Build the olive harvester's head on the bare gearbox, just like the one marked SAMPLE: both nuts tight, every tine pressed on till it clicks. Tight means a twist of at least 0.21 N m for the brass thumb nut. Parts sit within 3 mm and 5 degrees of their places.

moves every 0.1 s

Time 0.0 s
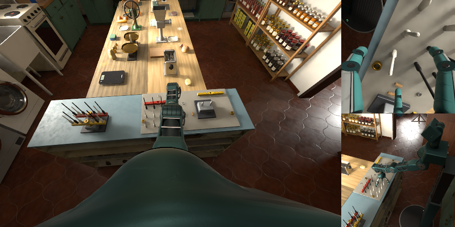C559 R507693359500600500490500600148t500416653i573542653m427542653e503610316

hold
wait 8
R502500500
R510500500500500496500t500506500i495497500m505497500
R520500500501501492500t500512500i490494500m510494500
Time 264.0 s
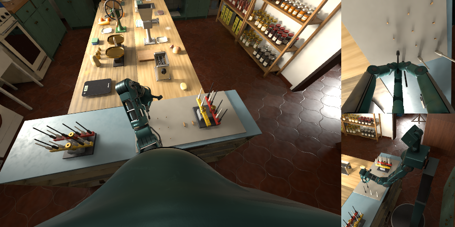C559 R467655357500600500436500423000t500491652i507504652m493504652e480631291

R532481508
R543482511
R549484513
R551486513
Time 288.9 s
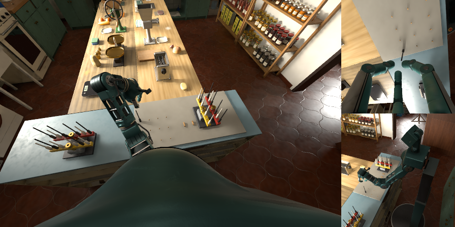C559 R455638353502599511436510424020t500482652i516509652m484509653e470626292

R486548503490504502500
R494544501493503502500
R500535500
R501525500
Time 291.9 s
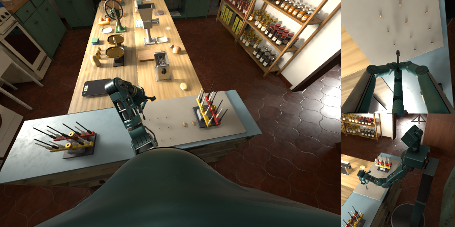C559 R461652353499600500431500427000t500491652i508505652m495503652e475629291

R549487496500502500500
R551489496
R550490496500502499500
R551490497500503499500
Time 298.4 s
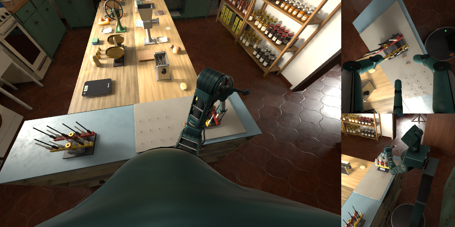C559 R554617340517597518425524438079t500452652i542524652m459524652e522627297

R500500500
hold
hold
hold
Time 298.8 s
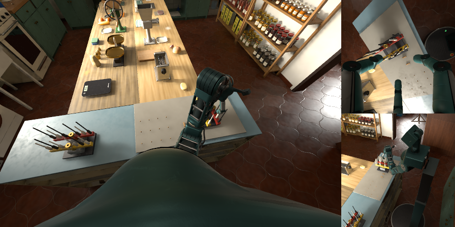C559 R554617340517597518425524438079t500452652i542524652m459524652e522627296

hold
hold
hold
hold
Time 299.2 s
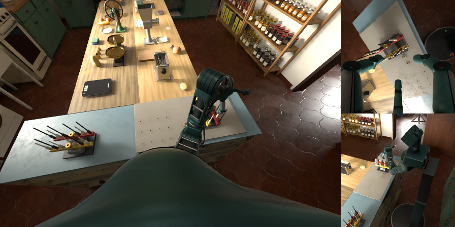C559 R554617340517597518425524438079t500452652i542524652m459524652e522627296

done
